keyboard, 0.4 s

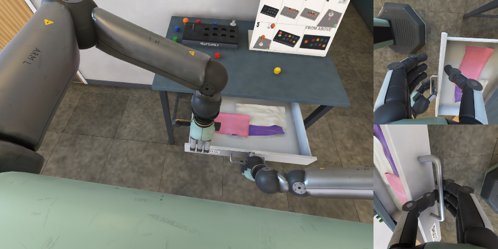R 262 743 244, 8 84 53, -12 54 -83, 0, tips 0 1 141, 23 9 146, 0 10 146, -23 10 146. L 49 596 275, 0 100 0, 15 0 99, 35, tips 0 27 145, 23 -25 147, 0 -25 147, -23 -25 147. Base. Head 8 60. Camera 1477, 0 87 50, 100 0 0

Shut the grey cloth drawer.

R> d4 w24 i1 l1 thumb 0 2 -1 index 0 -2 -1 middle 0 0 1
